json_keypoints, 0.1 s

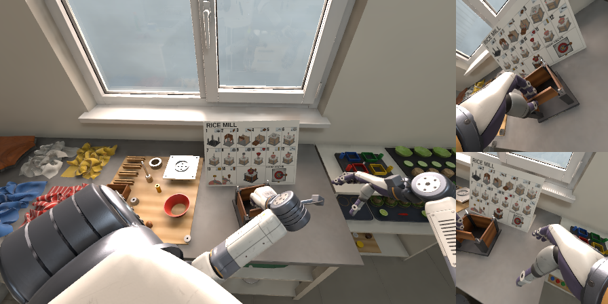R 640 22 202, -31 30 -90, 70 72 0, 96, tips 15 -12 123, 21 106 124, 4 106 125, -13 107 122, -28 104 102. L 456 202 143, 1 6 -100, -53 -84 -6, 1, tips 16 -40 123, 24 -56 125, 6 -57 125, -10 -43 56, -22 -42 51. Base. Camera 110 56 754, 53 49 -69, 68 -74 0
{"right": {"points": [677.9, -14.6, 310.2, 599.9, -20.0, 202.2, 680.6, 63.3, 202.1], "thumb": [15.0, -12.1, 123.1], "index": [21.1, 105.7, 124.2], "middle": [4.0, 106.4, 125.3], "ring": [-12.5, 106.7, 121.6], "little": [-28.1, 104.4, 102.2]}, "left": {"points": [455.1, 194.6, 262.6, 450.8, 193.0, 142.2, 461.8, 210.6, 143.4], "thumb": [15.5, -40.5, 122.8], "index": [23.9, -55.8, 124.7], "middle": [6.1, -56.8, 125.5], "ring": [-9.9, -42.8, 56.2], "little": [-22.1, -42.1, 50.9]}, "base": [0.0, 0.0, 0.000]}

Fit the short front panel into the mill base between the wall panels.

{"right": {"points": [678.0, -14.8, 310.0, 600.0, -20.1, 202.1, 680.7, 63.2, 202.0], "thumb": [14.9, -12.0, 123.1], "index": [21.1, 105.6, 124.3], "ring": [-12.6, 106.7, 121.6], "little": [-28.2, 104.3, 102.2]}, "left": {"points": [455.5, 192.3, 261.9, 450.9, 192.7, 141.6, 461.5, 209.5, 142.9], "thumb": [18.4, -57.3, 115.8], "index": [21.7, -46.0, 120.8], "middle": [5.8, -49.9, 122.1], "ring": [-10.2, -42.3, 56.0], "little": [-21.8, -42.1, 50.9]}, "base": [0.1, -0.1, 0.000]}
